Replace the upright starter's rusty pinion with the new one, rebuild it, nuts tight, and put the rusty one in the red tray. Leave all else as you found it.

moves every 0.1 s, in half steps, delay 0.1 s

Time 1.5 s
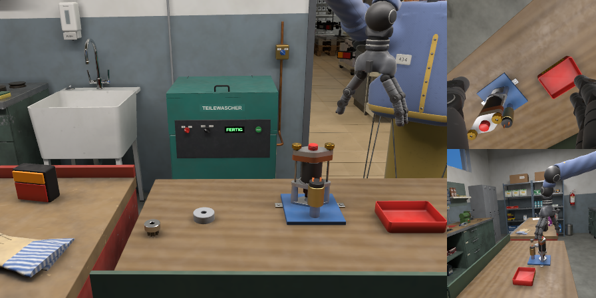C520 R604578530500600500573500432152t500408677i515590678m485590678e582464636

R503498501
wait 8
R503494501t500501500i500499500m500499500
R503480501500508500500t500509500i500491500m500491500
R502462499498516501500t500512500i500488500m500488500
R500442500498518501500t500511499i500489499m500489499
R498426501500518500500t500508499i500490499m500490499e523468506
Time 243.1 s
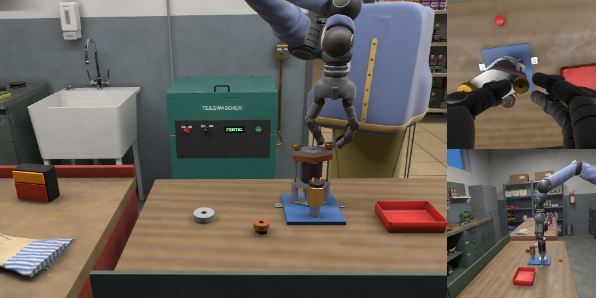C520 R573592516500600500599500485029t500473676i515525678m485525678e505466593

R504496502498396501500
R503498501498396501500e523472506
R503498501500394500500
R503498501501396502500
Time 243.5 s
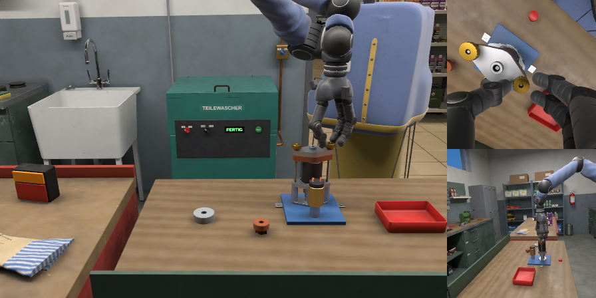C520 R573592516500600499583500556029t500473676i515525678m485525678e509460594

R503496501501396502500e525472505
R503498501500396500500
R503498501500394500500e526470507
R504498502498396501500
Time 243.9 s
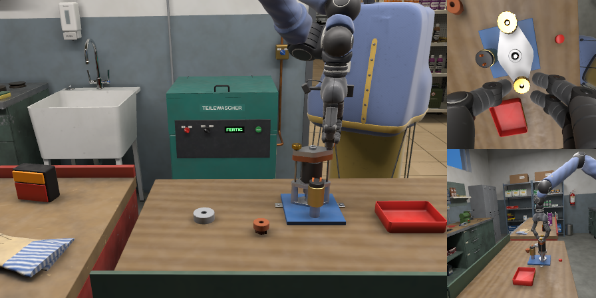C520 R573592516500600500522500598029t500473676i515525678m485525678e514454595

R504496502498396501500e528472505
R503498501500398500500
R503498501500398500500e531474503
R503498501500396500500
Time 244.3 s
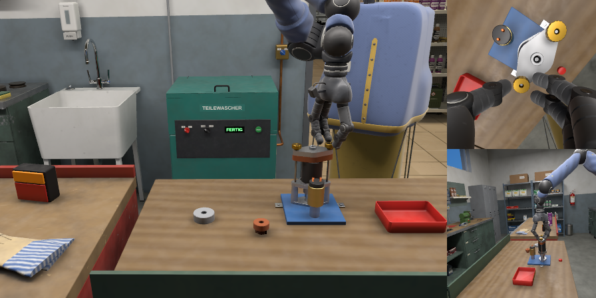C520 R573592516500600500449500586029t500473676i515525678m485525678e521447597

R503496501500396500500
R503496501500396500500e536476503
R503498501500394500500
R504498499500396500500
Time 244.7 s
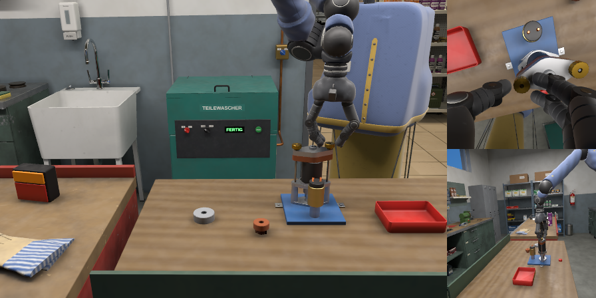C520 R573592516500600500404500528029t500473676i515525678m485525678e528441598

R503498501500396500500e539478500
R501498502498396501500
R503496501498404501500
R504498502500438500500
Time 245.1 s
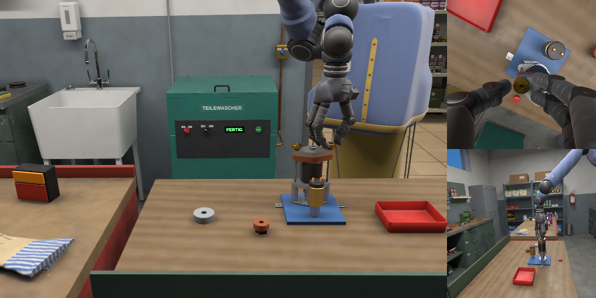C520 R573592516500600500411500455029t500473676i515525678m485525678e537436599

R503498501
hold
hold
R504504502t500504500i500495500m500496500
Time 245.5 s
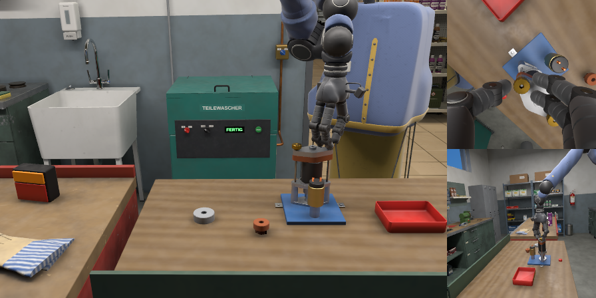C520 R573592516500600500427500432029t500473676i515525678m485525678e540434599

R504508502500502500500t500505500i500494500m500495500
R503506501500504500500m500495500
R503502501500504500500t500505500i500494500m500495500e481514493
R503498501500504500500t500499500i500494500m500495500e474518493
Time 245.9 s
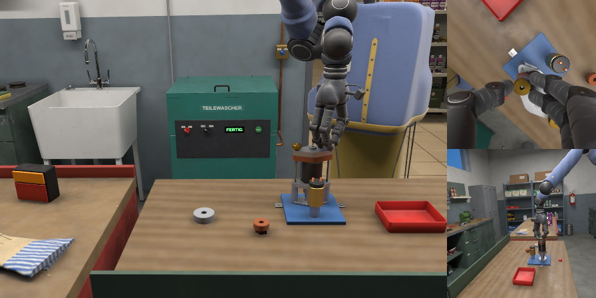C520 R573593516500600500426500433021t500477677i515520678m485521678e539435598

R501498502500504500500t500499500i500494500m500495500e472520495
Rt500505499i500497499m500497499e482514495
R503498501500506500500t500515495i500493497m500493497
R503498501500518500500t500520492i500489494m500489495
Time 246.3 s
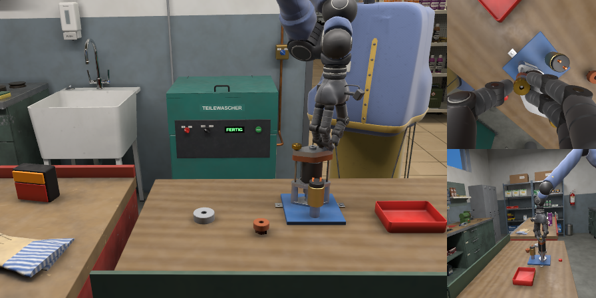C520 R573593516500600500424500435018t500476677i515516679m485517678e534438598

R503498501500534500500t500520492i500487495e478518493
R502498499500562500500t500520491i500486494m500488495e444542489
R502498499500588500500t500521491i500484494m500487495
R502498499500602500500t500523489i500483492m500486494
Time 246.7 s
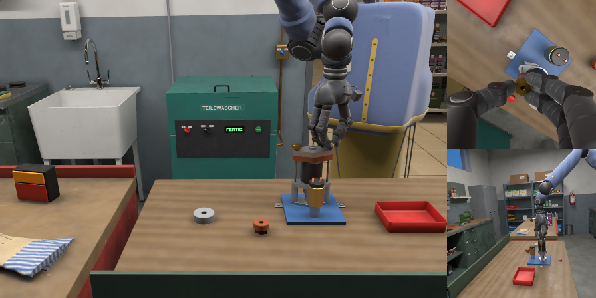C520 R573594516500600500410500456013t500480676i515516678m485515677e528442597

R502496499501606502500i500483493
R502496499501606502500
R501496502500606500500i500484493
R501496502500606500500e469532494
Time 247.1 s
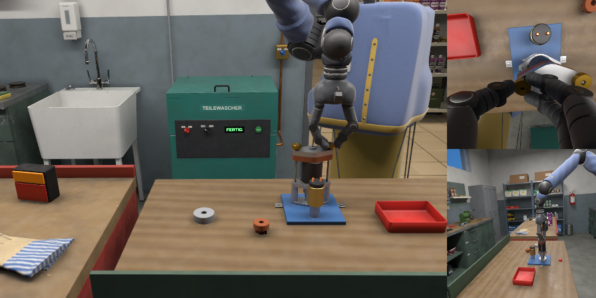C520 R573594516500600500404500528012t500480676i515515678m485515677e519449596

R501496502500606500500
R501496502501606502500
R501496502500606500500e473532492
R502496503500606500500
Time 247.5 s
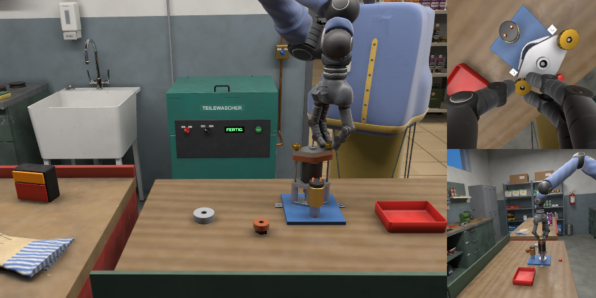C520 R573594516500600500450500587012t500480676i515515678m485515677e513456595

R502496503500604500500
R502496503500602500500e480530492
R502496503500600500500
R504496502500600500500
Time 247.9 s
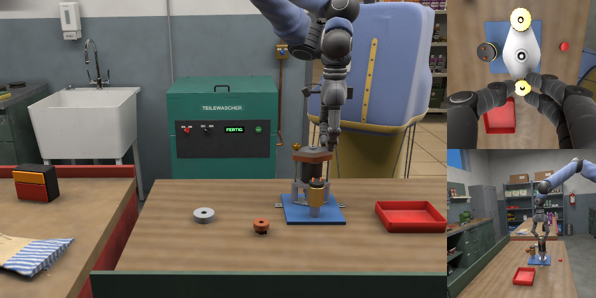C520 R573594516500600499522501597012t500480676i515515678m485515677e507462593

R504496502502598499500e483530492
R504496502502596499500
R505496504500594500500e494514494
R505496504500596500500e497508495
